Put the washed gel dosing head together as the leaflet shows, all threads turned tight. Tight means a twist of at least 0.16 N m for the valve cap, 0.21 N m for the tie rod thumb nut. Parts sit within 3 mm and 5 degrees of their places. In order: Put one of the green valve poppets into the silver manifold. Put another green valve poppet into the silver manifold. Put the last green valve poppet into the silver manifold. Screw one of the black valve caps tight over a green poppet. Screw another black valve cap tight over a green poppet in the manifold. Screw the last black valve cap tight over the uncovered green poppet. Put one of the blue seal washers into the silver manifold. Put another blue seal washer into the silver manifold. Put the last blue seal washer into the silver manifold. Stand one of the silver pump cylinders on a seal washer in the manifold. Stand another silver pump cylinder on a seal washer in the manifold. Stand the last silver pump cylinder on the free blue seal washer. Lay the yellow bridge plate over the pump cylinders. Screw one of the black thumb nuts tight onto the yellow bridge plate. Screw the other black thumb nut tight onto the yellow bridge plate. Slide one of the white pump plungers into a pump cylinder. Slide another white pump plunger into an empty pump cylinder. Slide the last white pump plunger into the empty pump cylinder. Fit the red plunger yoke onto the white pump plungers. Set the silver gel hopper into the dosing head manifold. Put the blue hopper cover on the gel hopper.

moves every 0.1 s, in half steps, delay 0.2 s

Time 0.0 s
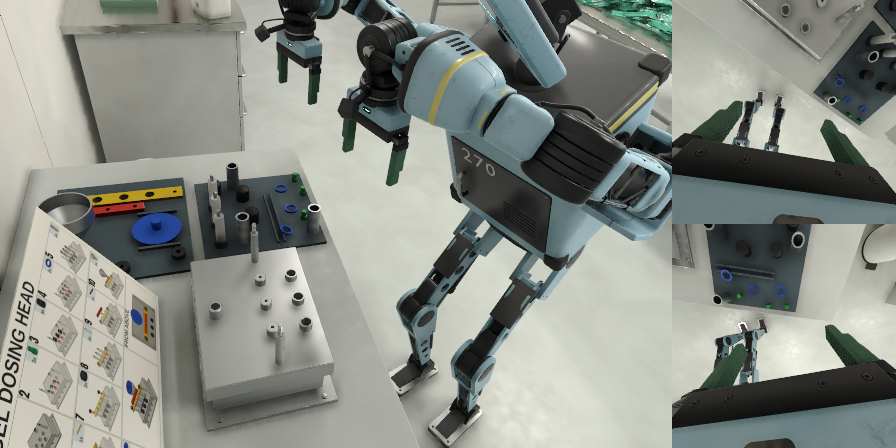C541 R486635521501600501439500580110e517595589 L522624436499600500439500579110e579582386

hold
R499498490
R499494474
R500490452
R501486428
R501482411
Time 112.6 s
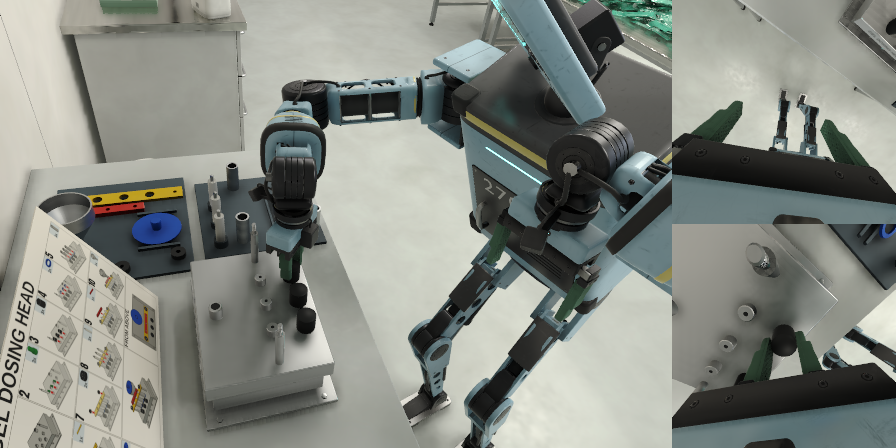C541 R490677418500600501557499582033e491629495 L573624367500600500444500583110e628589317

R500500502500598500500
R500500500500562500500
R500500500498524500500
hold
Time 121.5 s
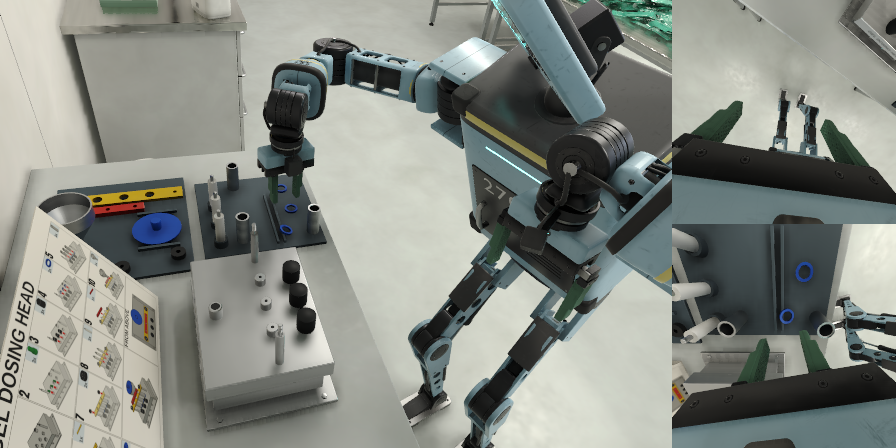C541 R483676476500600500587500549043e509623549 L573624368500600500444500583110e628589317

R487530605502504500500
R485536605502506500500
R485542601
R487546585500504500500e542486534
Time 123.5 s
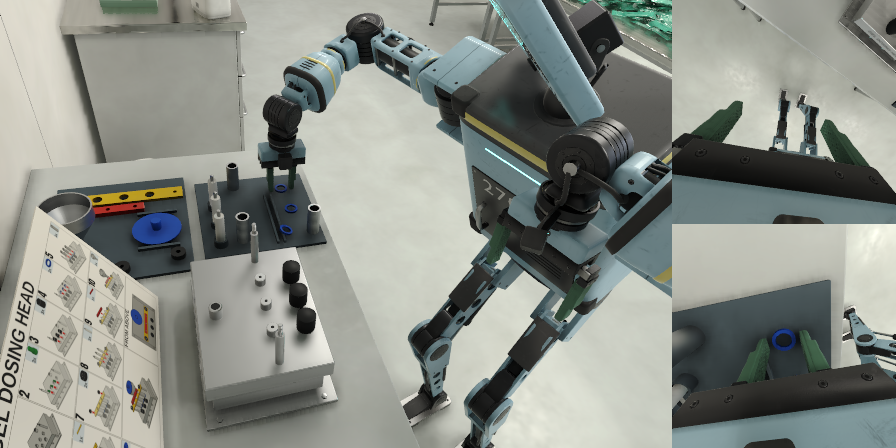C541 R479701513500600500595500533044e527617567 L573624367500600500444500583110e628590317

R500502500500500500484
hold
hold
hold
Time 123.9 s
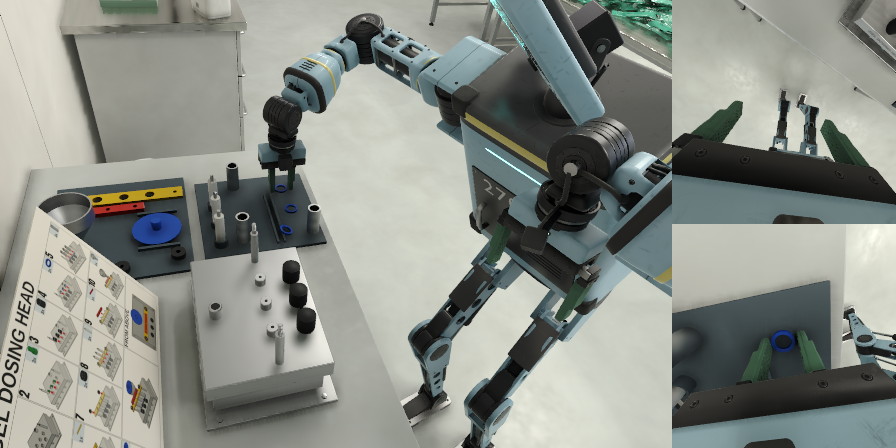C541 R479701513501600500595499532031e527617567 L573624367500600500444500583110e628590317

hold
R498502500500500502495
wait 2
R498484498
R499462494
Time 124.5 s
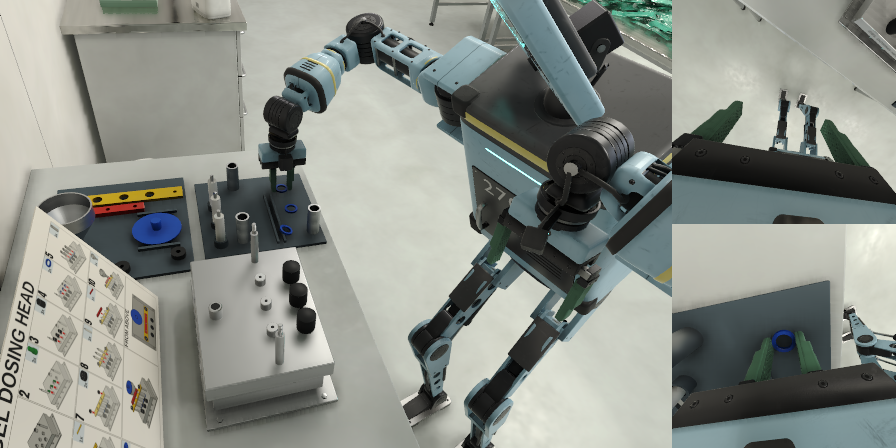C541 R479701513500600500595500532031e527617567 L573624367500600500443500583110e628590317

R505436480500496500500
R509420461500494500500
R514422439500492500500
R516434421500488498500
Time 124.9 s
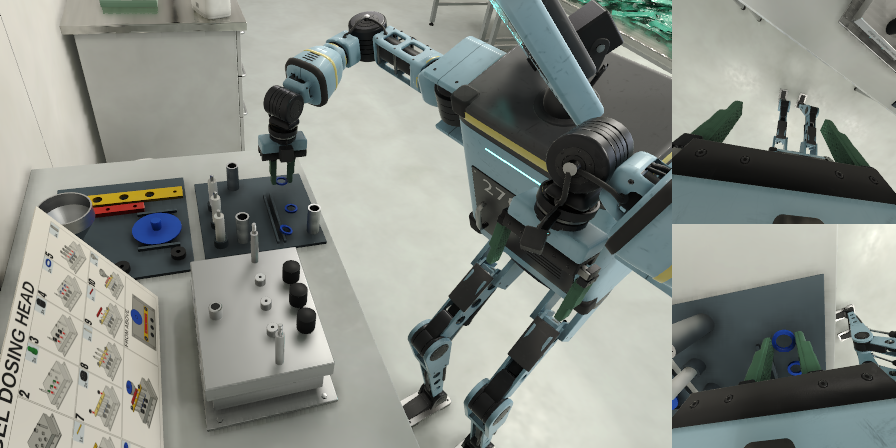C541 R480689509500600500594500535031e528616567 L573624368500600500443500583110e628590317

R518450410500488498500
R521462402500488500500
R521472400500488500500e439518444
R521478398498488500500
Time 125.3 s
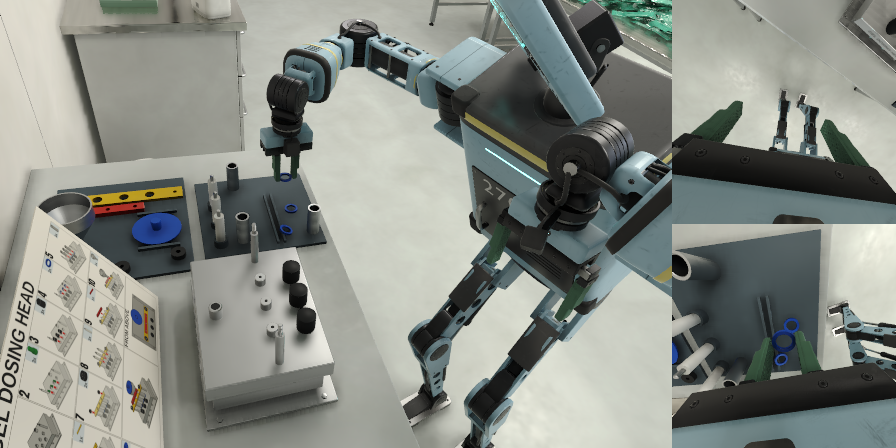C541 R484676488500600500590500544031e518620560 L573624368500600500443500583110e628590317

R519480396498488500500
R518484393500488498500
R514482393500488498500
R512482395500488500500
